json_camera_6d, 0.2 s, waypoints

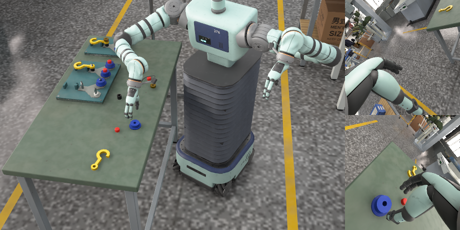R -173 -13 1744, 2 74 67, -39 62 -68, 53, tips 12 6 105, 18 72 105, 3 72 105. L 379 -97 1509, 2 75 66, 58 -55 60, 81, tips 13 10 103, 18 -89 104, 3 -89 105. Base. Camera 2022, -2 -75 -66
{"right": {"position": [-0.173, -0.013, 1.744], "rotation": [0.920, 0.247, -0.305, -0.392, 0.624, -0.676], "gripper": 0.053, "thumb": [0.012, 0.006, 0.105], "index": [0.018, 0.072, 0.105], "middle": [0.003, 0.072, 0.105]}, "left": {"position": [0.379, -0.097, 1.509], "rotation": [-0.817, -0.369, 0.444, 0.577, -0.552, 0.602], "gripper": 0.081, "thumb": [0.013, 0.010, 0.103], "index": [0.018, -0.089, 0.104], "middle": [0.003, -0.089, 0.105]}, "base": [0.000, 0.000, 0.000]}

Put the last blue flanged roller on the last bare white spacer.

{"right": {"position": [-0.170, 0.002, 1.751], "rotation": [0.919, 0.243, -0.309, -0.393, 0.618, -0.681], "gripper": 0.054, "thumb": [0.012, 0.006, 0.105], "index": [0.018, 0.073, 0.105], "middle": [0.004, 0.072, 0.105]}, "left": {"position": [0.379, -0.097, 1.509], "rotation": [-0.816, -0.370, 0.444, 0.577, -0.552, 0.602], "gripper": 0.081, "thumb": [0.013, 0.010, 0.103], "index": [0.018, -0.089, 0.104], "middle": [0.003, -0.089, 0.105]}, "base": [0.000, 0.000, 0.000]}
